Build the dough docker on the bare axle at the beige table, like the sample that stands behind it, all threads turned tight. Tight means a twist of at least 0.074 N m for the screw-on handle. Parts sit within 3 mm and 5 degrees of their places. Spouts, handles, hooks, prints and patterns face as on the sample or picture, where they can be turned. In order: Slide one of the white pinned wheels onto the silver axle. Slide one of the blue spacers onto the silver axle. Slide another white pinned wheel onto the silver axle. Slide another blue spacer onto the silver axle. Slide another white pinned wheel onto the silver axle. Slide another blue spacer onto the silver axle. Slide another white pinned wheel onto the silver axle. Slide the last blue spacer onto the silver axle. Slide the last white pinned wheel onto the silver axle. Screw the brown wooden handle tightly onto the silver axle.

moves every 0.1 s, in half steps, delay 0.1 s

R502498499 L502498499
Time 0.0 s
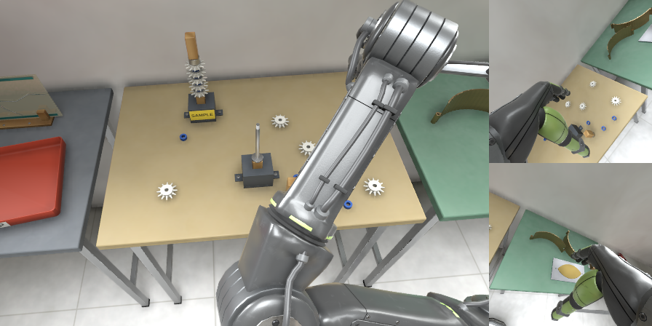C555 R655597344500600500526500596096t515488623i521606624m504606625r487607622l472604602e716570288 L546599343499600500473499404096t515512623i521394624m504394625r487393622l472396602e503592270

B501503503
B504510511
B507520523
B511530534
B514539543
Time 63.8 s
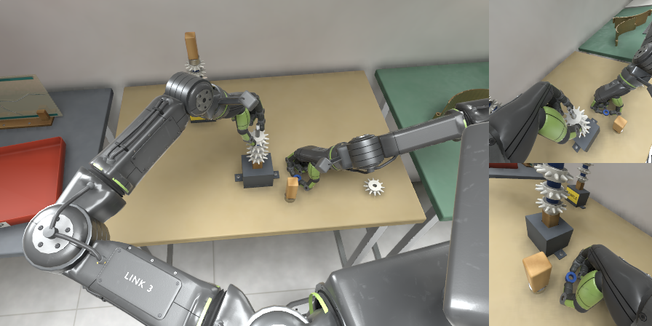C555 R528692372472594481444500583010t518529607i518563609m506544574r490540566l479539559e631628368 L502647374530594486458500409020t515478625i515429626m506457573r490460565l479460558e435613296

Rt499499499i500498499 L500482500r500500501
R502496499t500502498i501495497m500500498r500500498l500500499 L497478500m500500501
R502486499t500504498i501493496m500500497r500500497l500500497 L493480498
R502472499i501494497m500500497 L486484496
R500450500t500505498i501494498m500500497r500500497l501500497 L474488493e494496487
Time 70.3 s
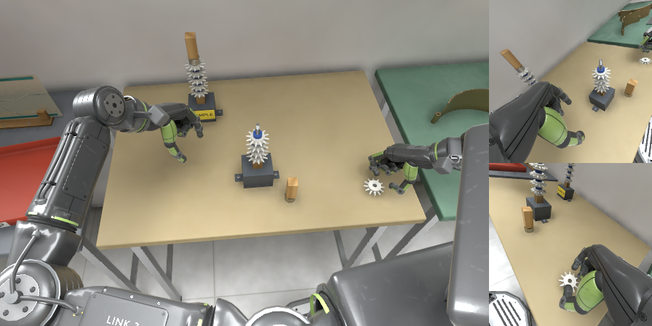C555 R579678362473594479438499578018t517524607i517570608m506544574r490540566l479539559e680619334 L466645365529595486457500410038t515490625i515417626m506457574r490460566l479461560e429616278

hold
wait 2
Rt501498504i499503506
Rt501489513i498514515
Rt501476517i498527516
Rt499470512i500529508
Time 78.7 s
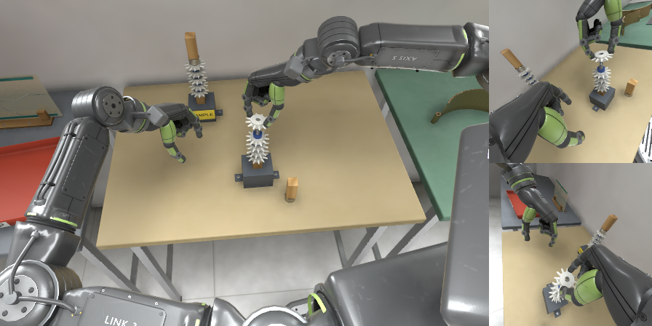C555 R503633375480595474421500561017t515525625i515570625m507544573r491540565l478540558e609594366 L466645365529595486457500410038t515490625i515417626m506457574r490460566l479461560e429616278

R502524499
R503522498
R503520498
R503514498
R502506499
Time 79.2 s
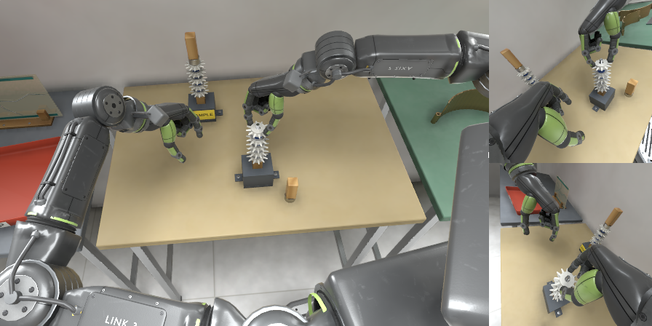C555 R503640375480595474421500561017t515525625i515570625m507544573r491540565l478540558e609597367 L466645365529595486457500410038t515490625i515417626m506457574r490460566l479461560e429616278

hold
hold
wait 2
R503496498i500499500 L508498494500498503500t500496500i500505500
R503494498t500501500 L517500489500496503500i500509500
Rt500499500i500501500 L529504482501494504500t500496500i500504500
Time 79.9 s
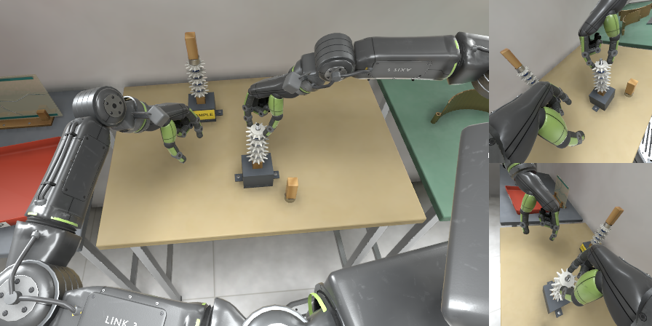C555 R503640375480595474421500561017t515525625i515570625m507544573r491540565l478540558e609597367 L466645364529595486458499409037t515489625i515418626m506457574r490460566l479461560e429616277

Rt500496500i500503500 L540506473502490506500t500496500i500505500
R504488502t500494500i500506500 L555508464503488510500
R507480502t500486500i500512500l500500501 L566512458502486512500t500496500
R514476504502498503500m500500501r500500501 L572514458502486512500t500499500i500503500
R523480510507496505500 L573514460502486512500t500495499i500507499m500500499r500500499l500500499e499488493
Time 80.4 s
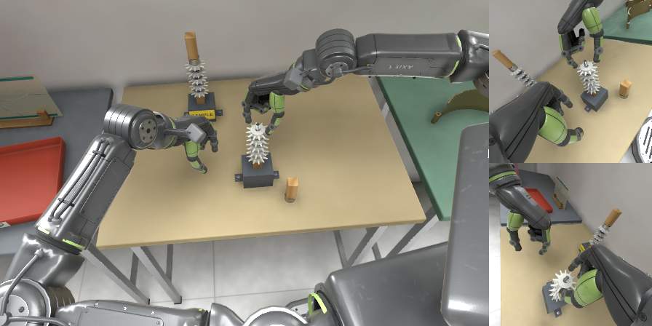C555 R503638375480595474421500561027t515518625i515576625m507544573r491540565l478540558e609596367 L478648357523597490467498406027t515483625i515426626m506457574r490460566l479461560e428616271

R543486519515494509500l501499501 L575516463502484512500t500498500i500500499m500500501r499500500l500501500
R562492527520490512500 L578516466502484512500i500498500m500500501r499500500
R578506530524486514500e589520496 L580518472502486512500r500500501
R583520531525486516500 L579520478502486512500
R578538527527486517500t500501500 L580522488502486512500
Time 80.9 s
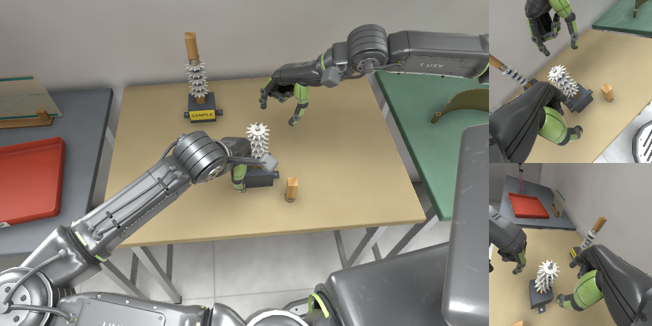C555 R516636382473595487417484554038t515510625i515583625m507544574r491540566l479539560e625599366 L497653349512599495481498402024t515480625i515426626m506457574r490460566l478461560e429613276

R570556521525484516500 L577524500502486512500
R561568513525484516500 L574524515500486510500
R553576509527486517500 L567522526500486510500
R545574508525488516500 L555518530502488509500
R538564506520488512500 L541512529503492508500e550490565
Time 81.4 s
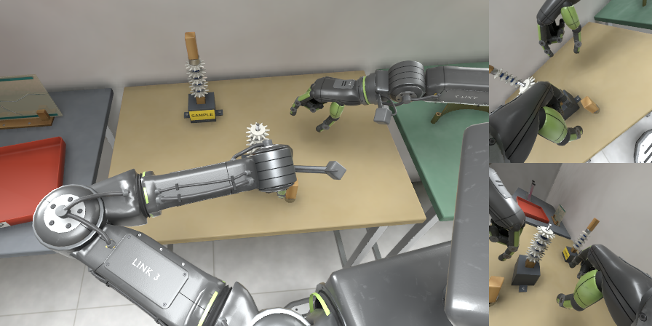C555 R533651389459591506415460535037t515511625i515583625m507544574r491540566l479539560e648615362 L517660351503600498495498400024t515481625i515426626m506457574r490460567l478461560e440609305

R528544503515492509500 L525508521501496504500
R517526502509496505500 L513504513500496503500
R506510501 L504500505
hold
R499498498500500500500 L499498498
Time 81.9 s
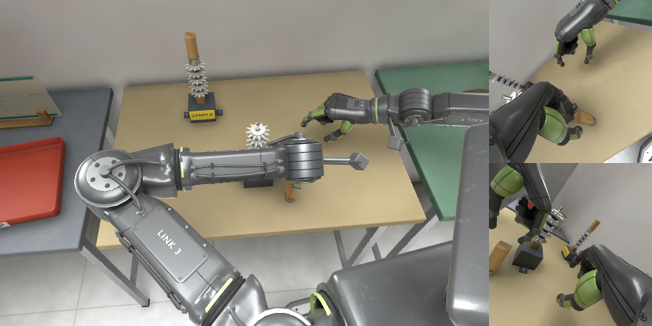C555 R540662391452587514417450524037t515511625i515583625m507544574r491540566l479539560e655622358 L523662357499600499500499400024t515481625i515426626m506457574r490460567l478461560e448608315

hold
hold
R500498497
R498498497 L499498498
R496498495
hold
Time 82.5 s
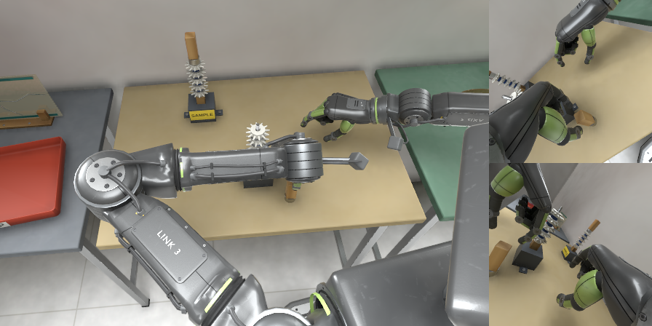C555 R540663391452586514417450524037t515511625i515583625m507544574r491540566l479539560e655622358 L523662357499600499500499400024t515481625i515426626m506457574r490460567l478461560e448608315

L499498498
hold
hold
L500510500503504500500
L500524503504506499500
L500534503504506499500
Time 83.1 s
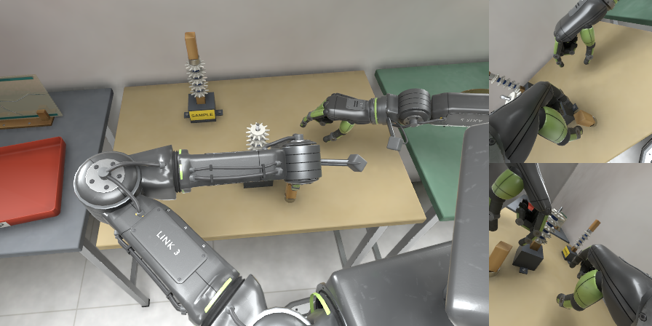C555 R539663391452586514417450524037t515511625i515583625m507544574r491540566l479539560e655622358 L523663357499600500498500400024t515481625i515426626m506457574r490460567l478461560e448609315

L500536503
L500530500500502500500
L500522497500502500500
L500510497
hold
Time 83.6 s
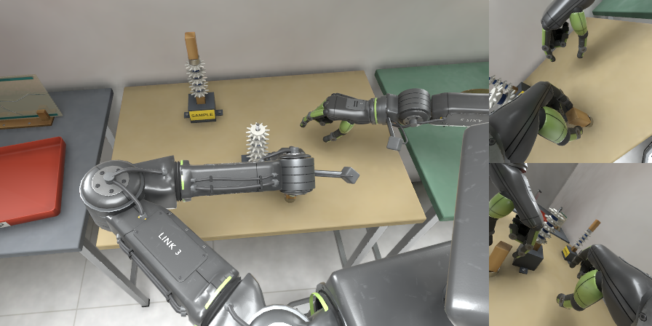C555 R539663391452586514417450524037t515511625i515583625m507544574r491540566l479539560e655622358 L523671358499600501495501400024t515481625i515426626m506457574r490460567l478461560e447615315

hold
L500500500t500494500i500506500
L500502500
Lt500494500i500506500
Lt500495500i500506500
Lt500495500
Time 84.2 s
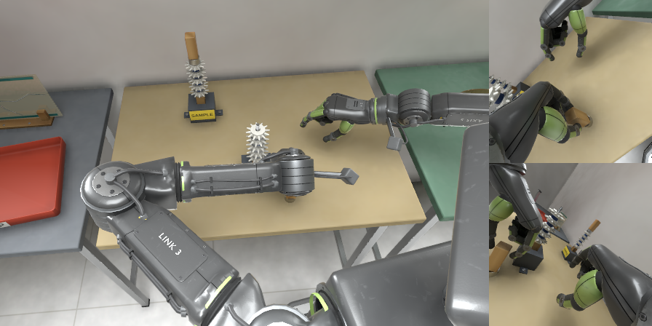C555 R539663391452586514417450524037t515511625i515583625m507544574r491540566l479539560e655622358 L523672358499600501495501400016t515475625i515432626m506457574r490460567l478461560e447615315

Lt500493498i500508498m500500499r500500499l501499499
Lt501488497i502513496m500500497r500500497l501500497
Lt500490497i501511497l501500497
L500486497t500489497i501511497m500500497r500500497l501500497
L499470496t501488497m500500497r500500497l501500497
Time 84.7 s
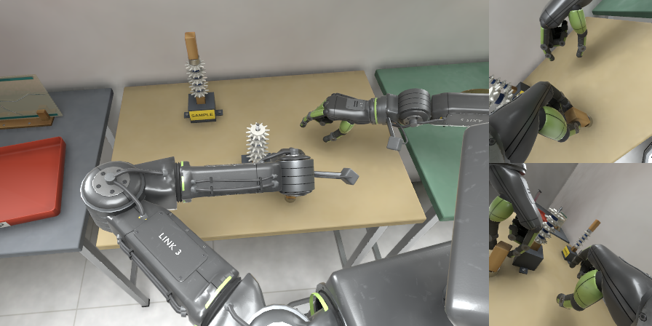C555 R539663391452586514417450524037t515511625i515583625m507544574r491540566l479539560e655622358 L523672358499600501495501400010t515471624i516436625m506457572r490460564l479461557e447615315

L500450490500498500500t501489497i502511497m500500497r500500497e501462494
L499432483500494500500t501490497m500500497r500500497l500500498
L495416478500492500500t501491498i502510498m500500497r500500497l500500498
L490406477500492500500i501509497m500500497l500499498
L483402485500494500500t501492498m500500497r500499498l500499498
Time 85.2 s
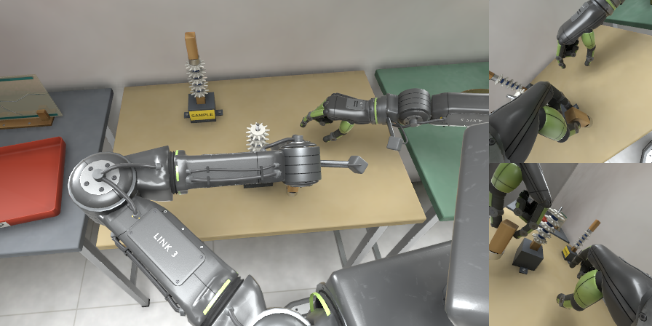C555 R539663391452586514417450524037t515511625i515583625m507544574r491540566l479539560e655622358 L523658355499600502498502400010t515471624i516436626m506456568r490461560l479461554e447606313

L478402495500494500500t501493498i501507498m500500497
L472402507500492500500t501492498m500499498r500499499l500499499
L468406518500492500500t501488497i501510497r499499499e495460471
L462412530500492500500t501487497i501512497m500499499l500499499
L457420542500492500500r500499499l500499499
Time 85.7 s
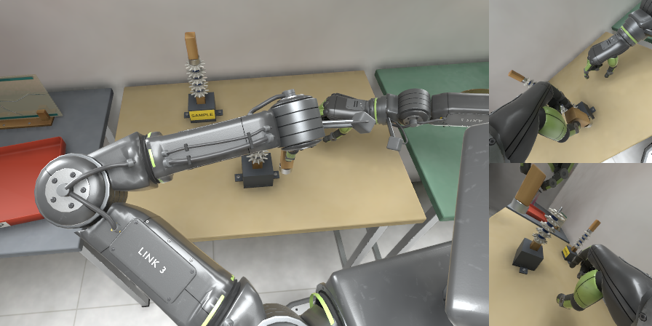C555 R539663391452586514417450524037t515511625i515583625m507544574r491540566l479539560e655622358 L516632355499600502505502400011t515471624i515436625m506456564r490459557l479459552e445594305

L453432553500492500500t501488497r500499499
L450442563501492502500t501490498i502511497r500498499
L453460563501492502500t500493498i501509497
L459476558503494500500t500495499i501507498
L470490542503496500500t501496499i501505499m500500502r500500501l500500501
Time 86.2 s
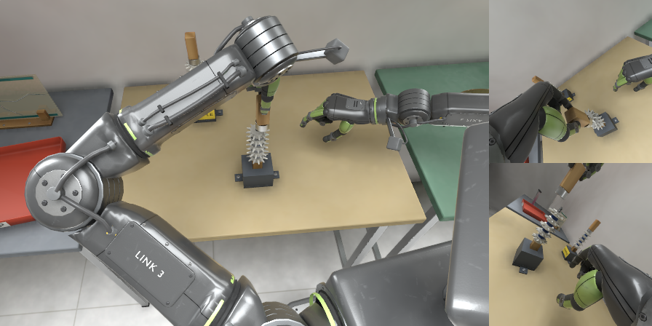C555 R539663391452587514417450524037t515511625i515583625m507544574r491540566l479539560e655622358 L503615370499600501513501401011t515471624i515436625m507455563r490457556l478458551e445591304

L482496525t501494499i501505499r500501502l501501502
L490498510t501493498i501506498
hold
Lt500494499m500500501
Lt500491498i501509498
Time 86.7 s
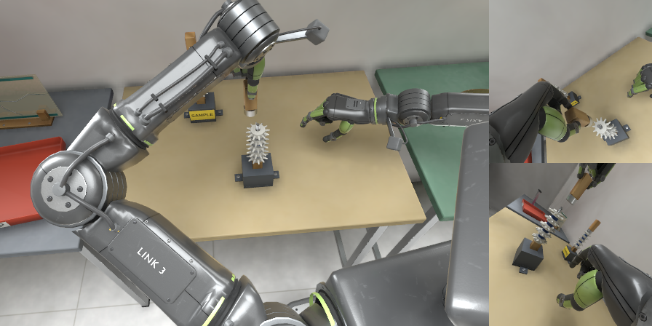C555 R539663391452587514417450524037t515511625i515583625m507544574r491540566l479539560e655622358 L498614376499600501514502401011t516471624i515436625m507455565r490458558l479459553e446592305

L503498498t501485496i502515496
L509504493t501484495i502516495m500500499r500499499l500499499e502494499
L516510488497502500500t501485496i502515496m500500498r500499498
L518516483t501488497i502513497
L518522483t501489497i502511497l500500499
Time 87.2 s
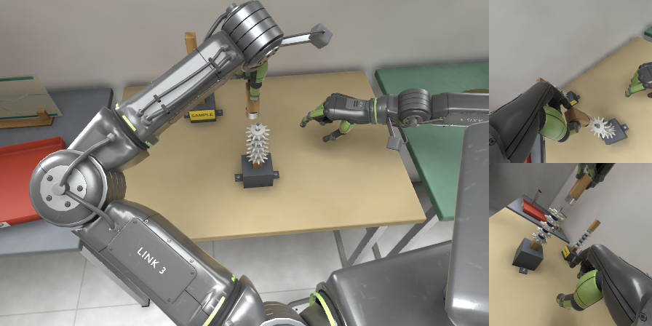C555 R539663391452586514417450524037t515511625i515583625m507544574r491540566l479539560e655622358 L500615375499600501514501401010t515471624i515436625m507455564r490457557l479459552e446591305

L511522488t501492498i501509497
L505518496500502500500t501494499i501507498
L502516499t501495499i501505499m500500501r500500501l500500501
L500514497t501495499m500500502r500501502l501501502
L500508497i500504499m500501503r500501503l501501503
